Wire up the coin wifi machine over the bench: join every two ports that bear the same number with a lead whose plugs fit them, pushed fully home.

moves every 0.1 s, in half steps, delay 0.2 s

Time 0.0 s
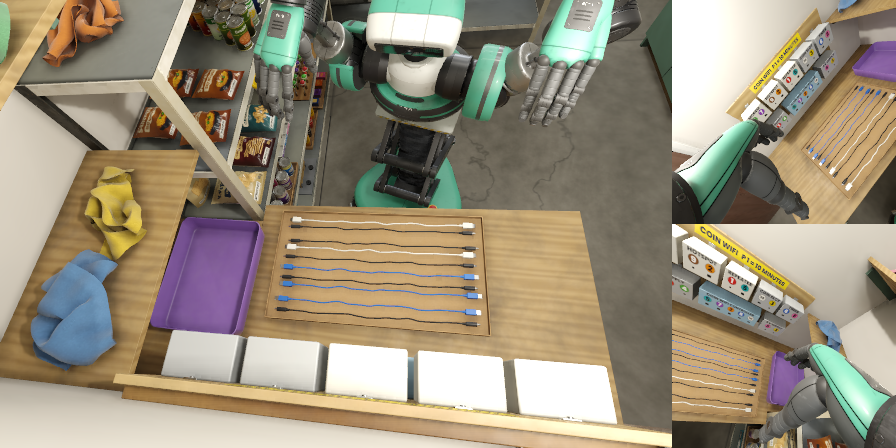C564 R467618376500600500460500408096t515488623i521606624m504606625r487607622l472604602e460633452 L566617361500600500540500592096t515512623i521394624m504394625r487393622l472396602e616633420

hold
R501494502 L501494502
R503480505e503486501 L503482505e503484505
R504464507498500501500e501470506 L504466507498500501500e506466508
R504450509e508456507 L503452510e506452513
R501446506e524454499 L502446508e497448508
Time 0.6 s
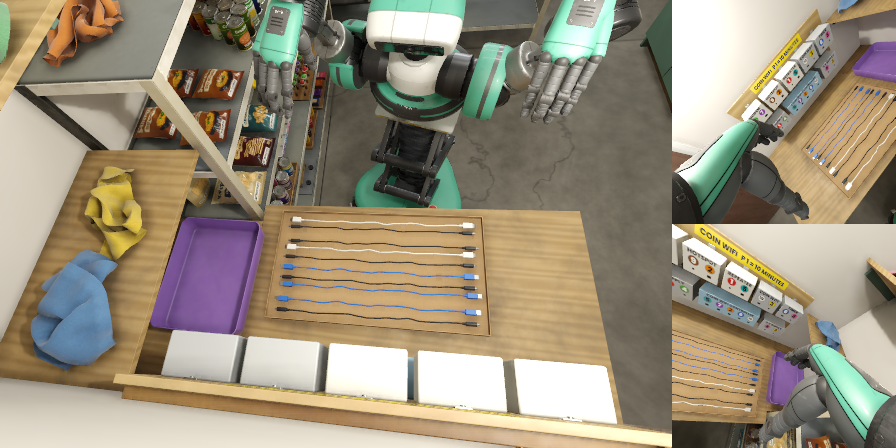C564 R467615376500600500460500408096t515488623i521606624m504606625r487607622l472604602e461632452 L566615362500600500540500592096t515512623i521394624m504394625r487393622l472396602e615632420

R501446502e532454497 L501446502e495446507
R501454497e521456501 L500454496e499450507
R500458496e516458501 L500458496e501452506
R498458496e517458503 L499458498e502452508
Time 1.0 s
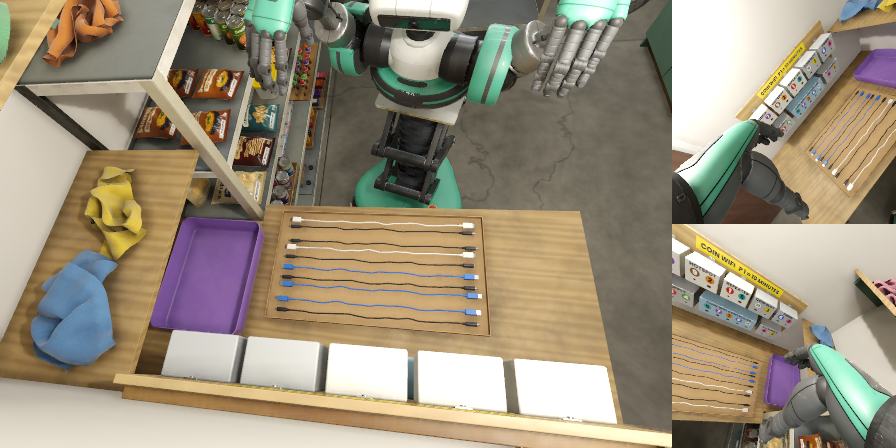C564 R468604378500600499460499408096t515488623i521606624m504606625r487607622l472604602e466622452 L567603363500600499540501592096t515512623i521394624m504394625r487393622l472396602e615621422

R497460499e514458502 L497460499e502454508
R498458501e521460501 L497458499e501454506
R499458498e526460498 L499458498e500456504
R500460496e531460496 L499460498e499456503
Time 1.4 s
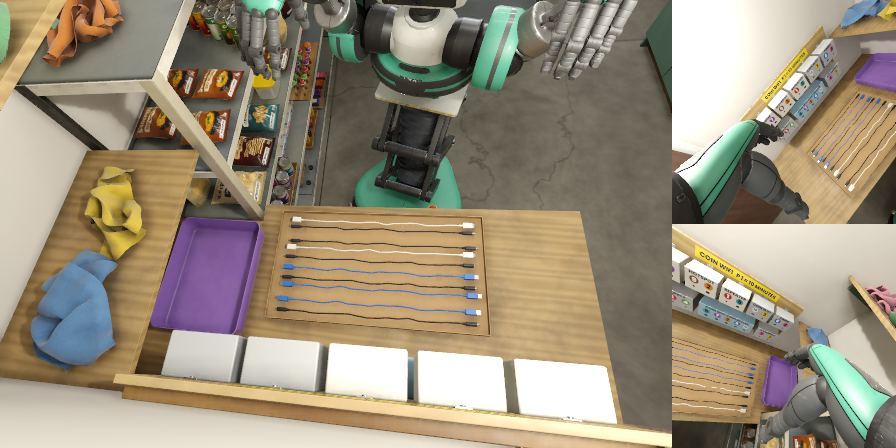C564 R467595377500600500460500408096t515488623i521606624m504606625r487607622l472604602e469613453 L567594363500600500540500592096t515512623i521394624m504394625r487393622l472396602e615611424

R499464494e525462497 L498464496e502458504
R498468496e509462500 L498468496e504460503
R496476497e479464508 L498474496502500499500e508464503
R496488497500500500500e472478507 L497488495e508478498
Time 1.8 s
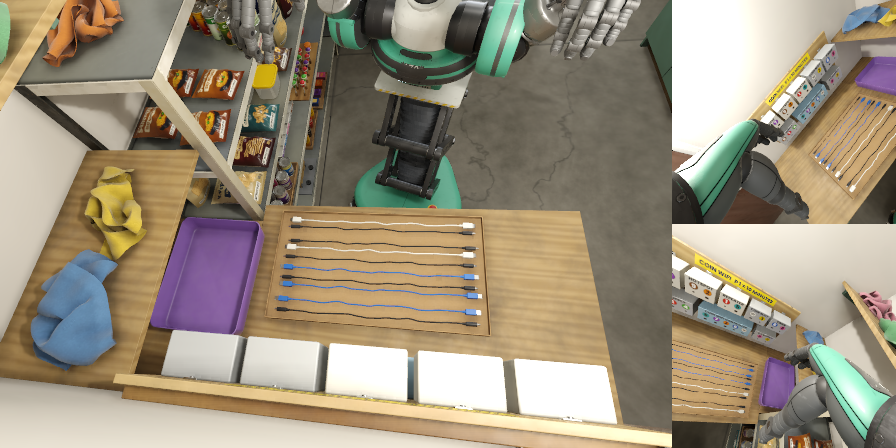C564 R467587377500600500461500408096t515488623i521606624m504606625r487607622l472604602e475605452 L566586362500600500539500592096t515512623i521394624m504394625r487393622l472396602e615602425

R496498497e487492500 Le505492497
Re500500496
hold
R503498501500500500500
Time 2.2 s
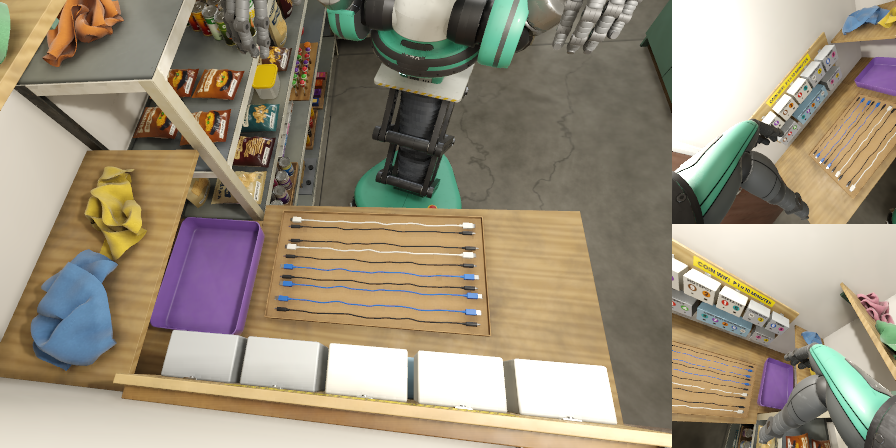C564 R467585376500600500460500408096t515488623i521606624m504606625r487607622l472604602e472600453 L566584362500600501540499592096t515512623i521394624m504394625r487393622l472396602e616596425

hold
B503501507
B511505523
B521509541
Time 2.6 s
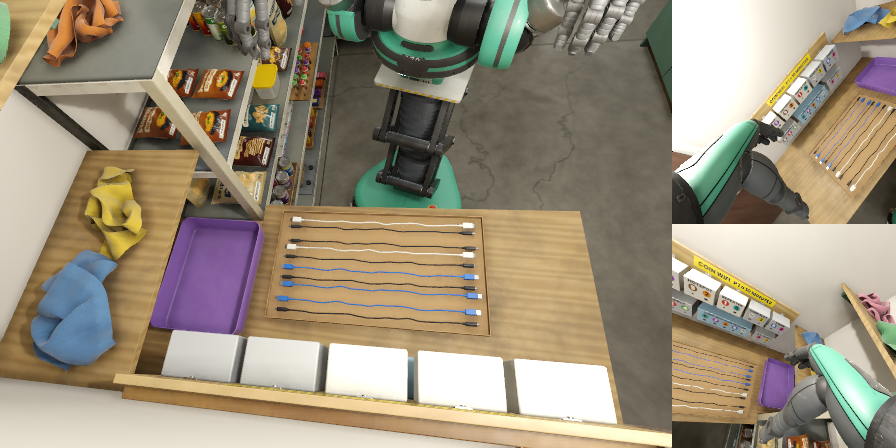C564 R467585376500600500461500408096t515488623i521606624m504606625r487607622l472604602e472600453 L566584361500600501539499592096t515512623i521394624m504394625r487393622l472396602e616597425

R505502487 B527512553
B529512556
B526511551
B519508537
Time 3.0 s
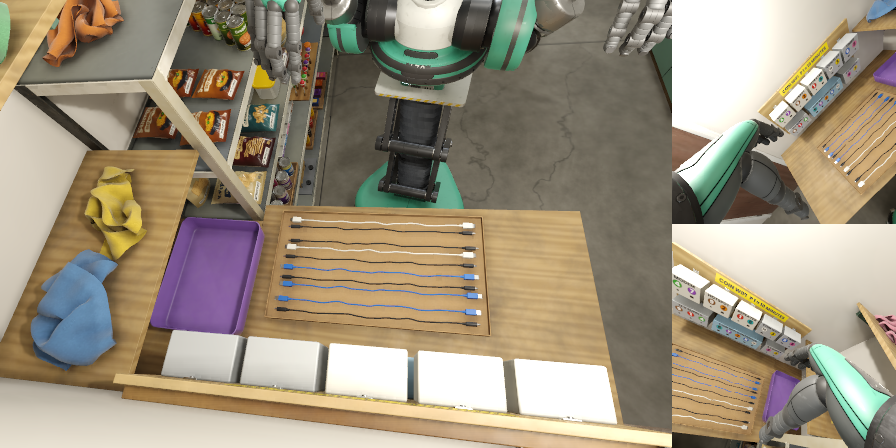C564 R480585358500600500472500404096t515488623i521606624m504606625r487607622l472604602e475600438 L580584356500600500528500596096t515512623i521394624m504394625r487393622l472396602e621597425

B508504518
hold
hold
hold
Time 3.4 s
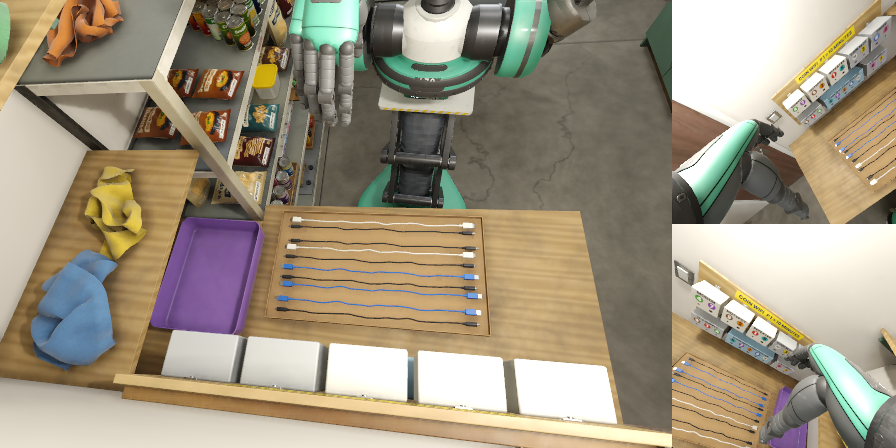C564 R493585344500600501481501402096t515488623i521606624m504606625r487607622l472604602e481600422 L593585351500600501519499598096t515512623i521394624m504394625r487393622l472396602e627597425

hold
hold
hold
hold
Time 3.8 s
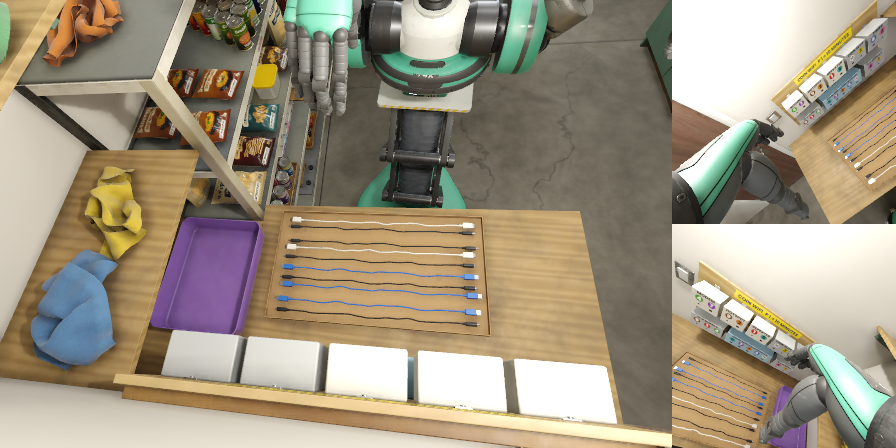C564 R491585347500600500481500402096t515488623i521606624m504606625r487607622l472604602e481600423 L591584354500600500519500598096t515512623i521394624m504394625r487393622l472396602e627597426

hold
hold
hold
hold
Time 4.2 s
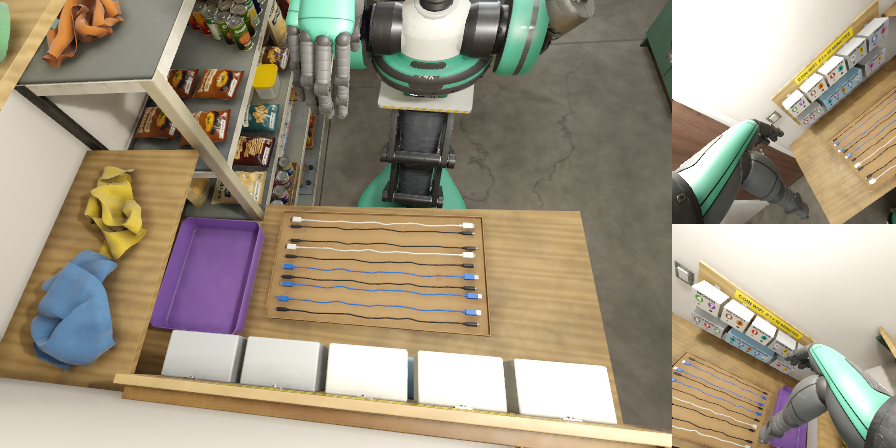C564 R492585347500600500481500402096t515488623i521606624m504606625r487607622l472604602e481600423 L592584353500600501519499598096t515512623i521394624m504394625r487393622l472396602e627597426

R504502496499500498500
R510504493499500494500
R514506488498500487500
R522508485497498481500
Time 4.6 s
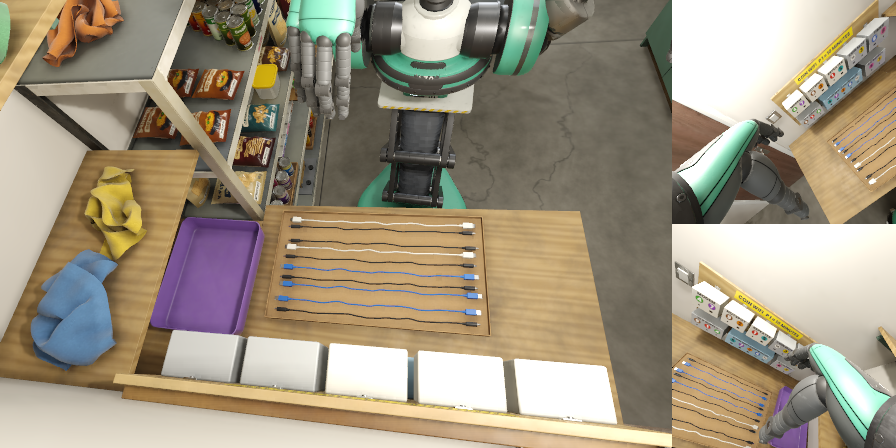C564 R492585346501600500481500402096t515488623i521606624m504606625r487607622l472604602e480600423 L592584353500600501519499598096t515512623i521394624m504394625r487393622l472396602e627597426

R528510480497498475500
R535510476497500470500
R543510474497500463500
R551508477498500456500
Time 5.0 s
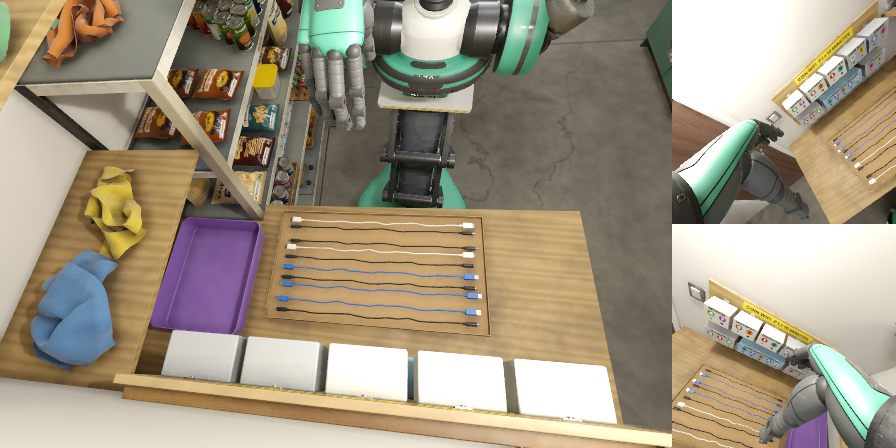C564 R498587342516599498482501402096t515488623i521606624m504606625r487607622l472604602e478602421 L592584353500600501519499598096t515512623i521394624m504394625r487393622l472396602e627597426

R555506480502500450500
R559500484506502444500e469518486
R562492489511502437500e468522489
R563486496516502429500e462528486
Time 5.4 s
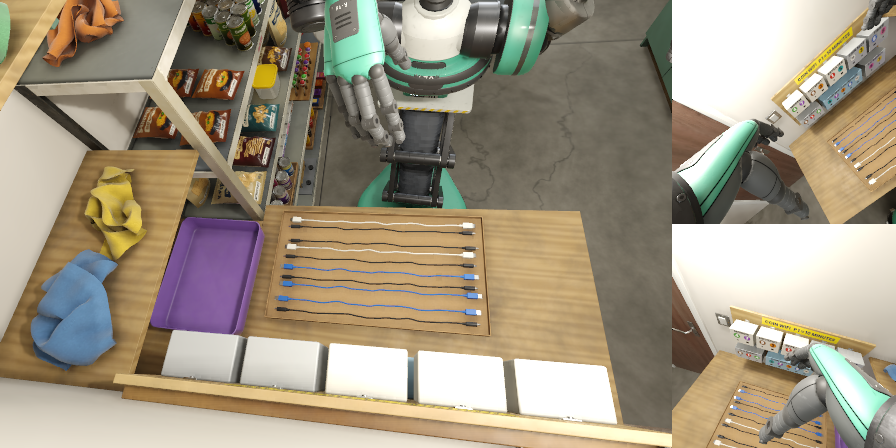C564 R510588338547588499483508402096t515488623i521606624m504606625r487607622l472604602e473605418 L592584353500600501519499598096t515512623i521394624m504394625r487393622l472396602e627597426

R560478504523502424500e456534484
R555466513529500419500
R548456521538498414500
R541450529549494411500
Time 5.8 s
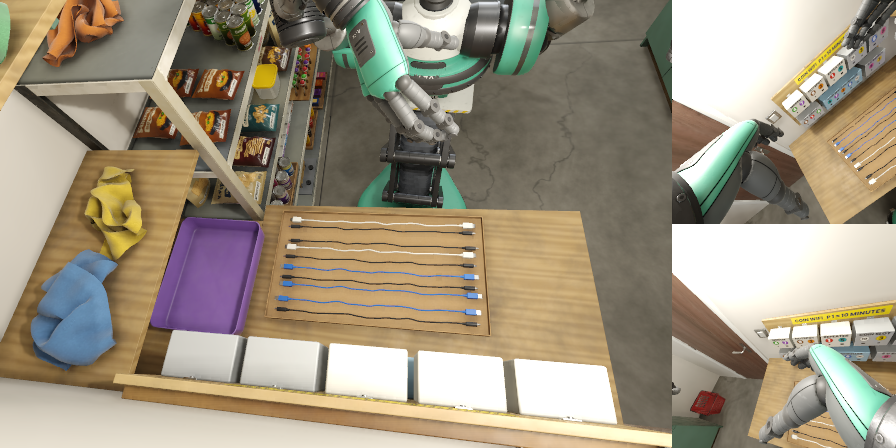C564 R525583338584553508491528405096t515488623i521606624m504606625r487607622l472604602e466611415 L592584353500600501519499598096t515512623i521394624m504394625r487393622l472396602e627597426

R531444536562488409500
R519440542573482408500e460558482
R504440545586472408500e462564483
R491446545598460409500e466576481
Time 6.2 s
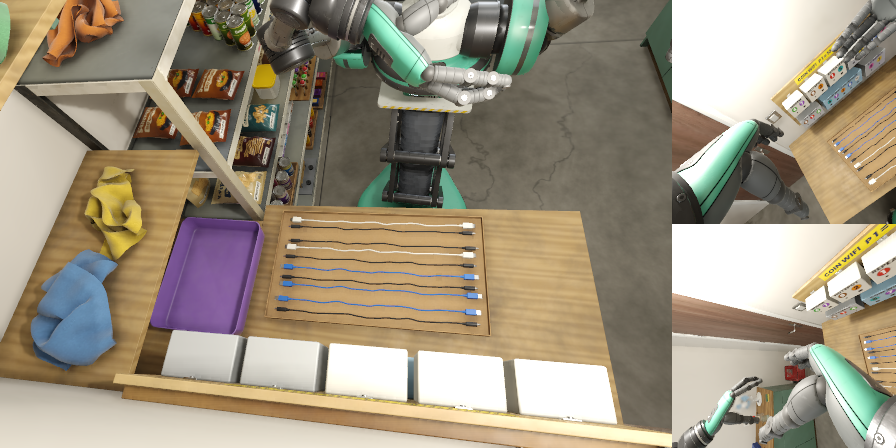C564 R534570345597486520525560424096t515488623i521606624m504606625r487607622l472604602e457621410 L592584353500600501519499598096t515512623i521394624m504394625r487393622l472396602e627597426

R476454541609446410500
R458464532619432412500
R443482519626418415500
R428498507625408423500
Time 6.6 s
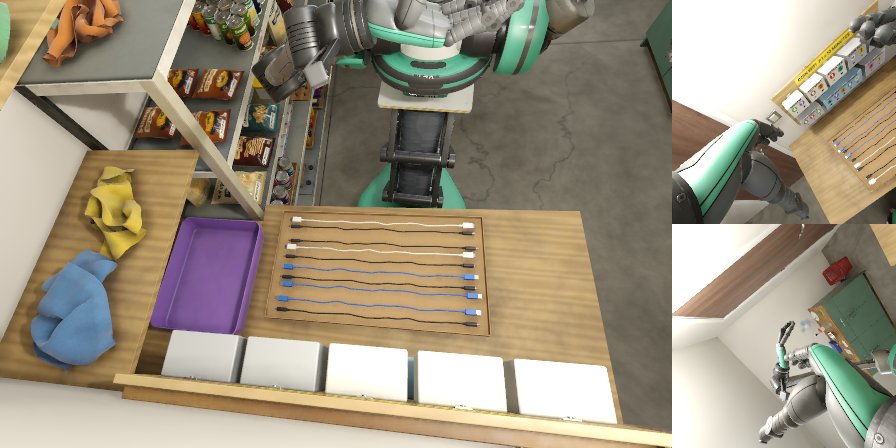C564 R529556353559420507581558491096t515488623i521606624m504606625r487607622l472604602e450636406 L592584353500600501519499598096t515512623i521394624m504394625r487393622l472396602e627597426

R418518496623398428500
R416536488618392432500
R422560478612394438500
R437586467607406445500
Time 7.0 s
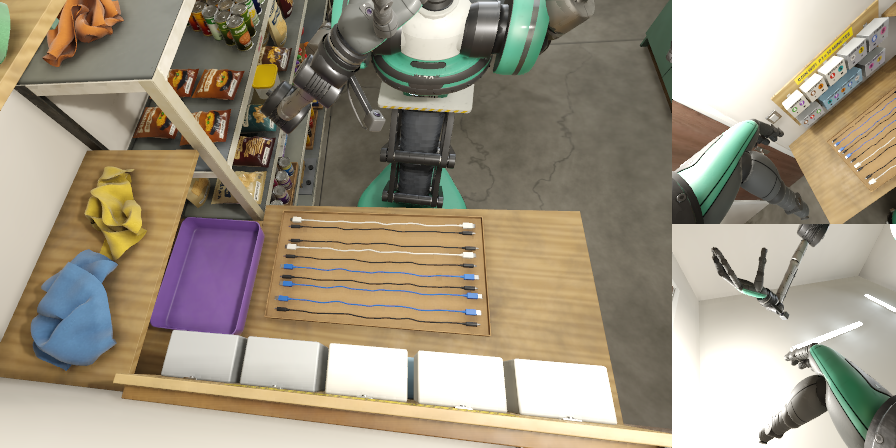C564 R512557352526417451568480570096t515488623i521606624m504606625r487607622l472604602e447659404 L592584353500600501519499598096t515512623i521394624m504394625r487393622l472396602e627597426

R459618449601428457500
R484652432596456473500
R503680420589486491500
R511698419580510512500e507580546
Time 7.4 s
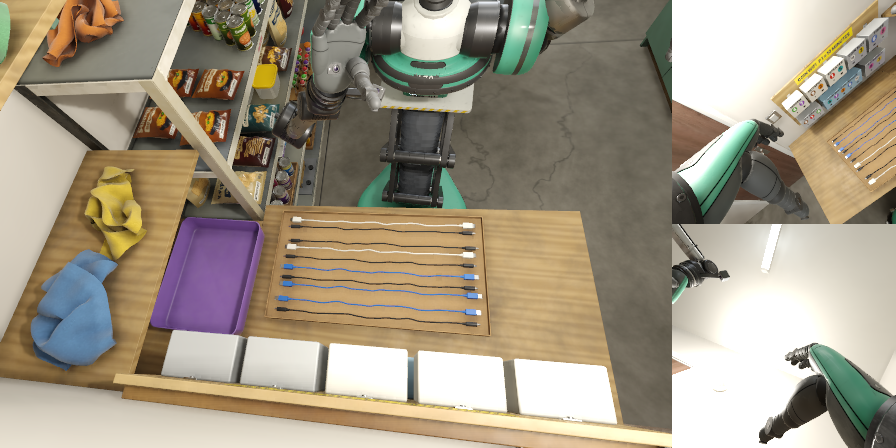C564 R501579342543458421507414550096t515488623i521606624m504606625r487607622l472604602e446681409 L592584353500600501519499598096t515512623i521394624m504394625r487393622l472396602e627597426

R510710426571524527500e496562546
R498716438566532539500e494552547
R485714456562534545500e498546546
R474706475558534549500e497538544
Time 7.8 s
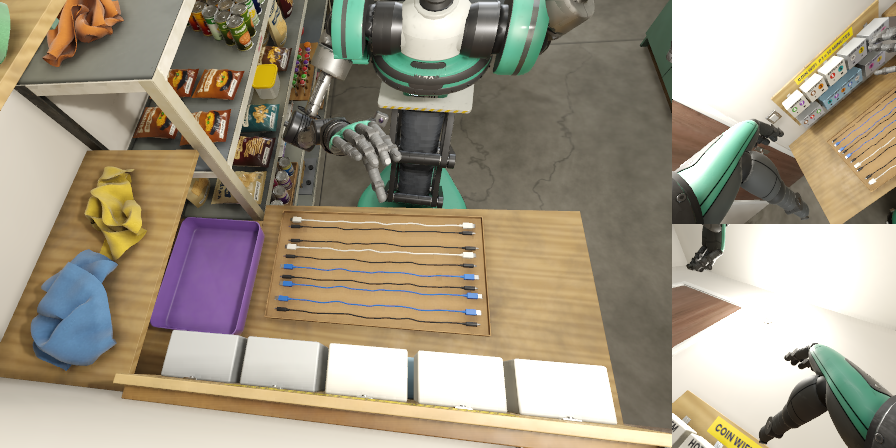C564 R503623324537512408517402494096t515488623i521606624m504606625r487607622l472604602e447699419 L592584353500600501519499598096t515512623i521394624m504394625r487393622l472396602e627597426

R466698495554534551500e499534543
R459682511550532551500e498530541
R454664525546528548500e499526538
R451646536543526546500e499522534
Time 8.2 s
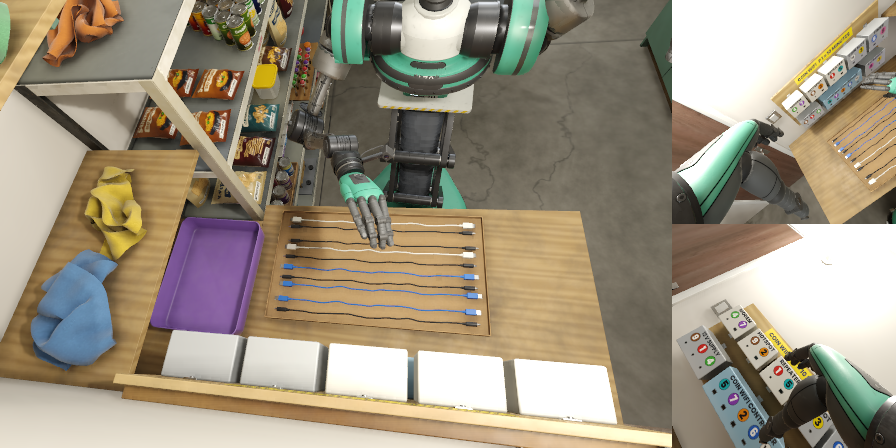C564 R496668320501556417542424450096t515488623i521606624m504606625r487607622l472604602e447708428 L592584353500600501519499598096t515512623i521394624m504394625r487393622l472396602e627597426

R450626543541524542500e500518531
R452610548537520539500e501516529
R457592548534518537500e502514526
R461576548531516531500e502512521
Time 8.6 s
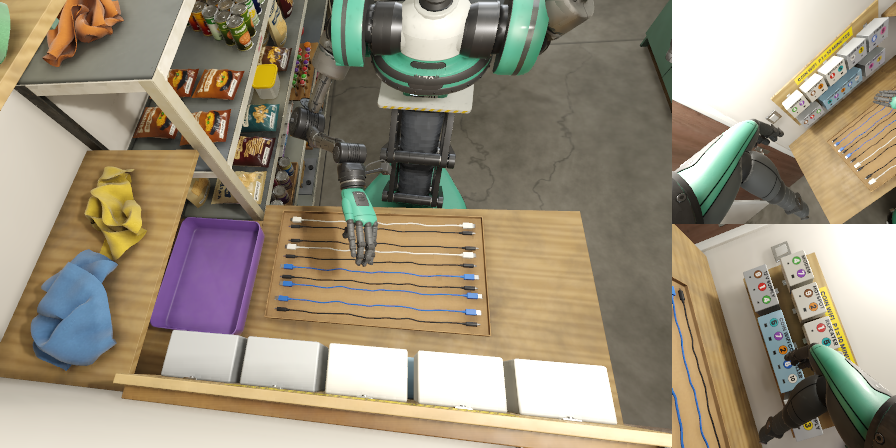C564 R484699329466573440549459423096t515488623i521606624m504606625r487607622l472604602e446714437 L592584353500600501519499598096t515512623i521394624m504394625r487393622l472396602e627597426

R467560546527512527500e501510520
R471550541522510522500e500508518
R477538534518508518500e501506515
R482528527513508513500e503504510
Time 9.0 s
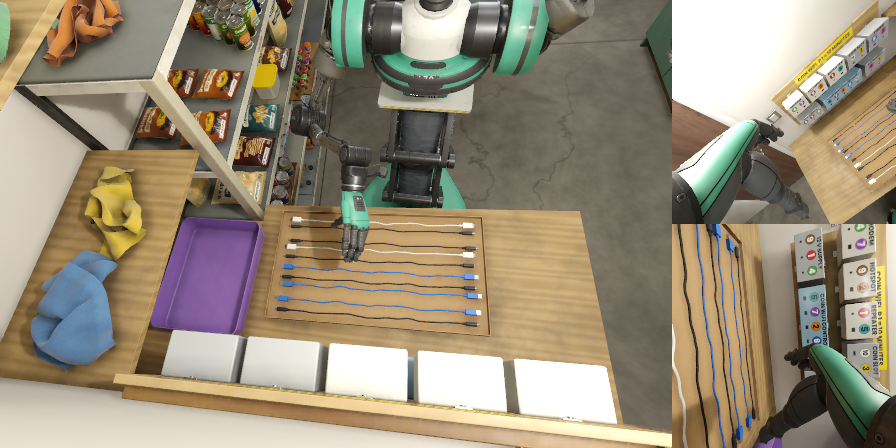C564 R475715339445573460547487413096t515488623i521606624m504606625r487607622l472604602e446716442 L592584353500600501519499598096t515512623i521394624m504394625r487393622l472396602e627597426

R487518520509506509500e501504506
R495508512505502506500e501502502
R498502505504500503500
hold
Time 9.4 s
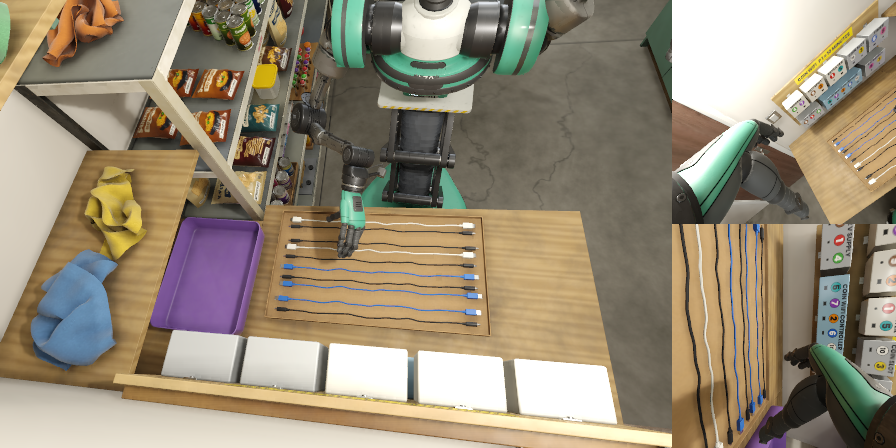C564 R471721345437571469543499410096t515488623i521606624m504606625r487607622l472604602e446717445 L592584353500600501519499598096t515512623i521394624m504394625r487393622l472396602e627597426

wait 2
L502500499
L506504499
L516510496499498498500
L527516496499496498500
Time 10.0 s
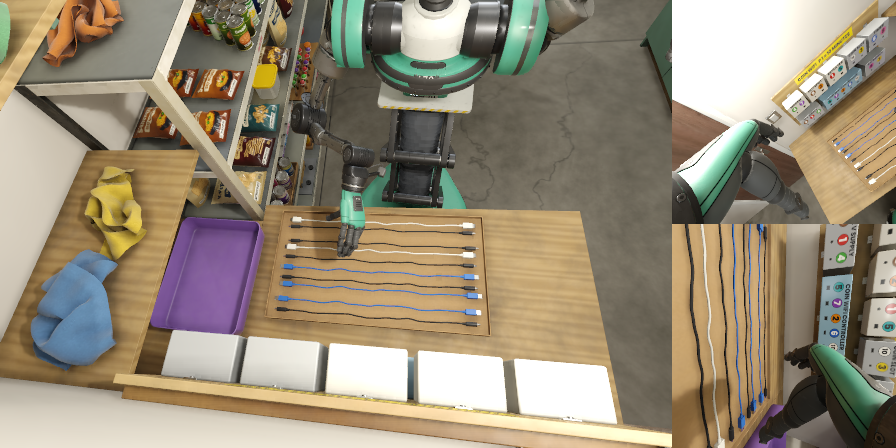C564 R471721345436571469543500410096t515488623i521606624m504606625r487607622l472604602e446718445 L592584353500600501519499598096t515512623i521394624m504394625r487393622l472396602e627597426

L537524493500494496500
L545532491500492496500e529514514
R500500500 L553542489499492494500e536520518
L557554489499494494500e545528518
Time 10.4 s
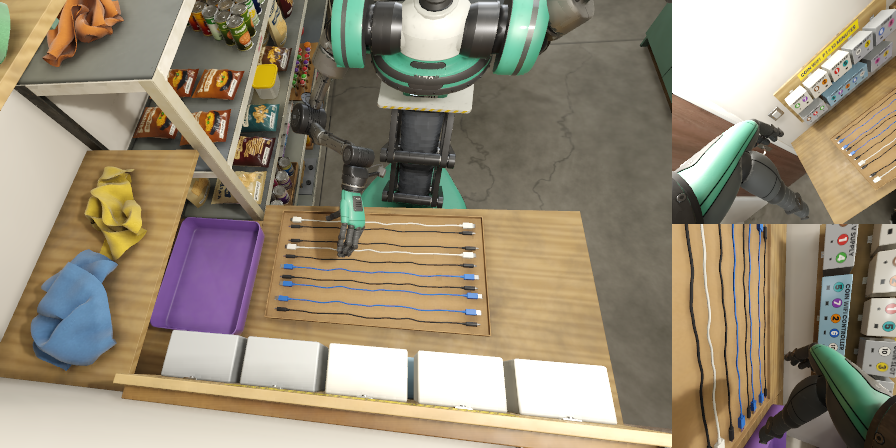C564 R471721345436571469543500410096t515488623i521606624m504606625r487607622l472604602e446718445 L597587352502600500517499599096t515512623i521394624m504394625r487393622l472396602e631599427

L561566488501496493500e548534516
L561578488504496494500e551540517
L556592488504498494500e553548516
L547606490504502494500e555556515
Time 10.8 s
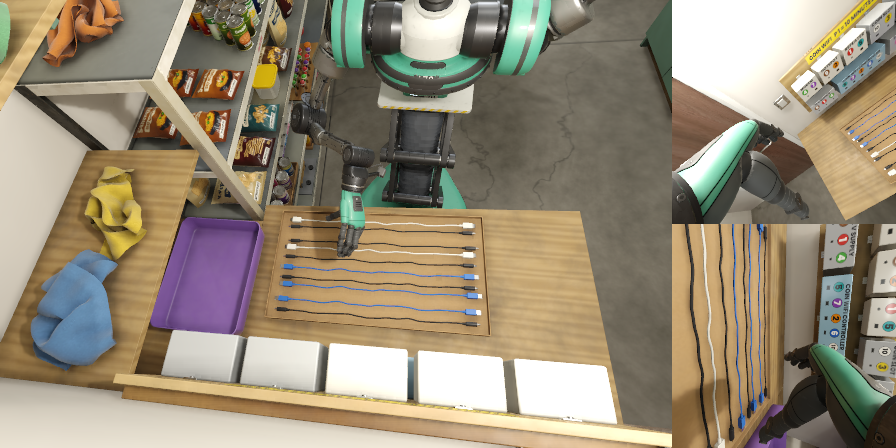C564 R471721345436571469543500410096t515488623i521606624m504606625r487607622l472604602e446718445 L609599350506600501512499599096t515512623i521394624m504394625r487393622l472396602e640604430

L531618491504508494500e555564511
L513628496504514494500e552572506
L493638499504520496500e547578501
L471646501504528494500e541584493
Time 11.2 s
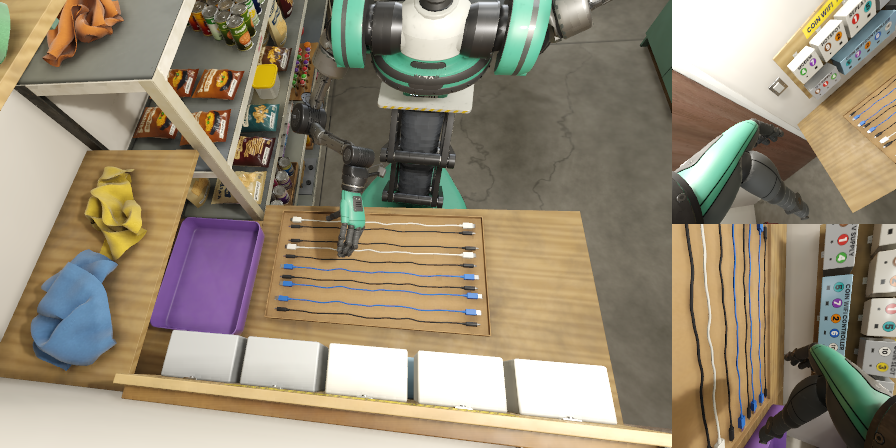C564 R471721345436571469543500410096t515488623i521606624m504606625r487607622l472604602e447717445 L619621348511599503513495599096t515512623i521394624m504394625r487393622l472396602e651616434

L461662497501536484500e535592480
L470674488499540467500e525592470
L489664478497540453500e516586465
L504646476494540447500e506572468
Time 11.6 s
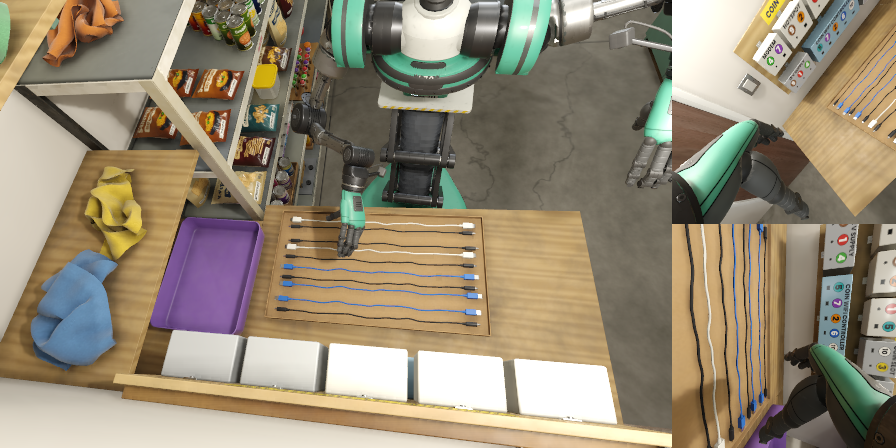C564 R471721345436571469543500410096t515488623i521606624m504606625r487607622l472604602e447717445 L615653348518598503532491594096t515512623i521394624m504394625r487393622l472396602e661634432

L505628478491540446500e505570473
L496612484489540450500e501568475
L484598486487536455500e497572477
L475582486483528466500e492580479
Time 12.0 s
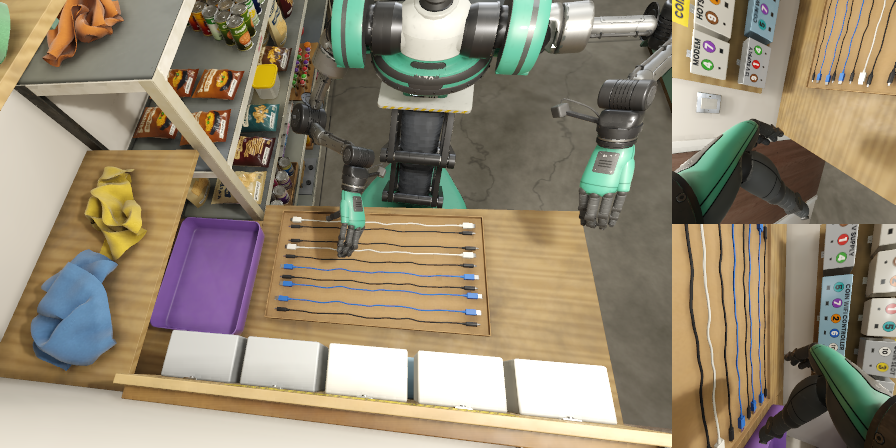C564 R471721345436571469543500410096t515488623i521606624m504606625r487607622l472604602e446717445 L615685342551585489553478582096t515512623i521394624m504394625r487393622l472396602e663651425

L468570485481516480500e484596481
L465560484479502493500e477606485
L459550485478494500500e466608486
L454544489480492505500e459606489
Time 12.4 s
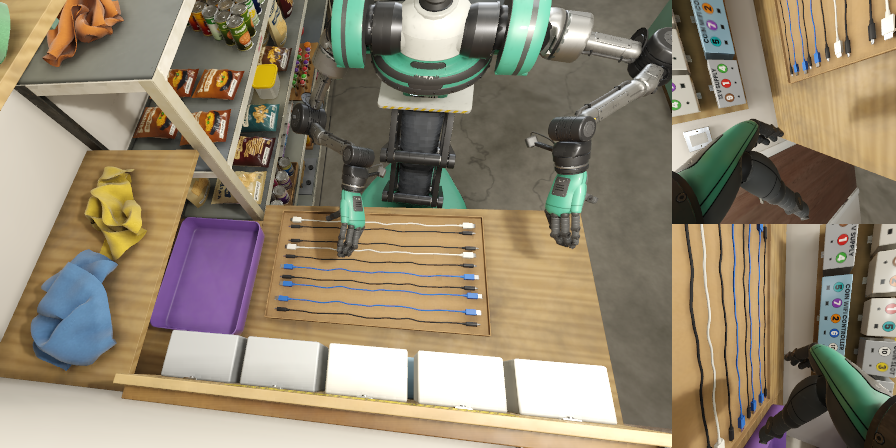C564 R471721345436571469543500410096t515488623i521606624m504606625r487607622l472604602e446718445 L611703339566568469563472572096t515512623i521394624m504394625r487393622l472396602e661669421

L451538491484492508500e452598493
L445536494489494510500e447590493
L445530496492496511500e444580494
L444526499494496510500e443572497
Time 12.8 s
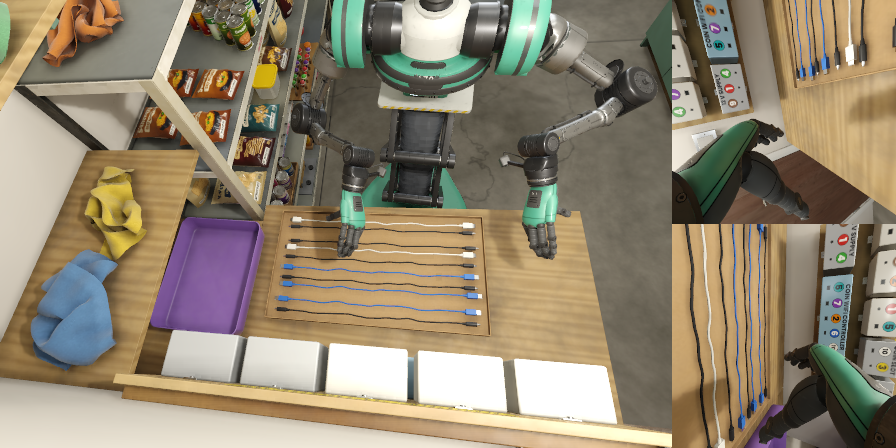C564 R471721345436571469543500410096t515488623i521606624m504606625r487607622l472604602e447718445 L601713336566565463560484578096t515512623i521394624m504394625r487393622l472396602e653691418

L445520501495496507500e441562498
L445514503495498507500e444552499
L449512505495498507500e449546501
R500500500 L454508507496498506500e452540502
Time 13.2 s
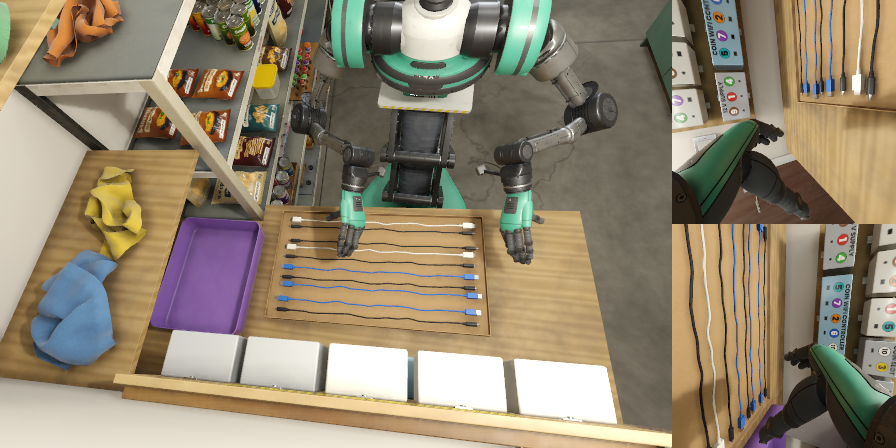C564 R471720345436571469543500410096t515488623i521606624m504606625r487607622l472604602e447717445 L589718335563568462558492581096t515512623i521394624m504394625r487393622l472396602e640707417

L460506504496498506500e456532502
L466502503498498505500e463526503
L471502505498498505500e470520502
L478500504e477514503
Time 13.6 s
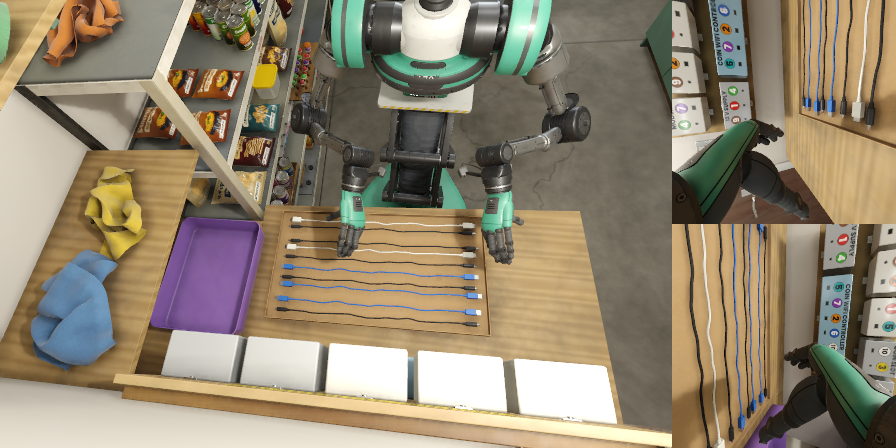C564 R471721345436571469543500410096t515488623i521606624m504606625r487607622l472604602e447717445 L579720336560570460557498582096t515512623i521394624m504394625r487393622l472396602e630715417

L486500503e486510503
hold
hold
hold
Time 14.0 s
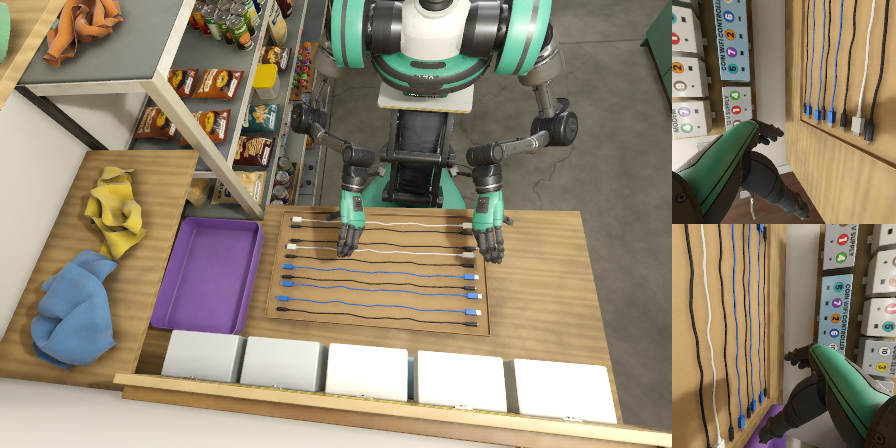C564 R471721345436571469543500410096t515488623i521606624m504606625r487607622l472604602e447717445 L574721337559571460557500582096t515512623i521394624m504394625r487393622l472396602e624719418

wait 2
B503499500
B510498500
B518496500
L497502495500500500500 B525494500
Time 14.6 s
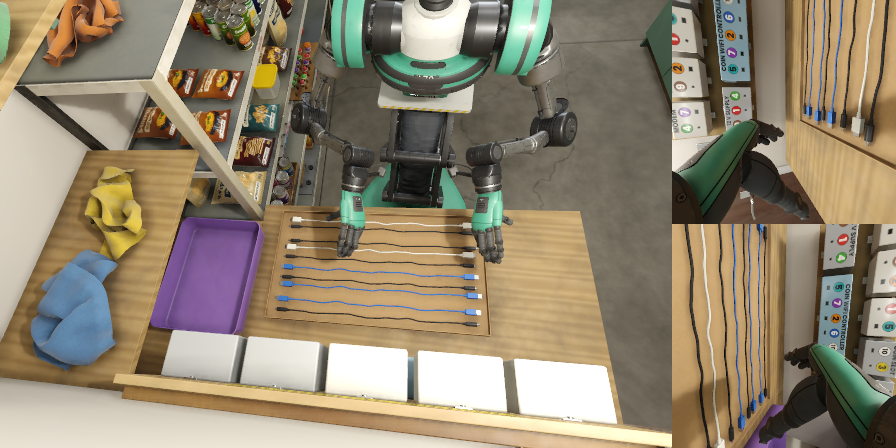C564 R471720345436571469543500410096t515488623i521606624m504606625r487607622l472604602e446717445 L573721337558571460557500582096t515512623i521394624m504394625r487393622l472396602e624719417

B531493501
B536492501
B539491501
B540490500
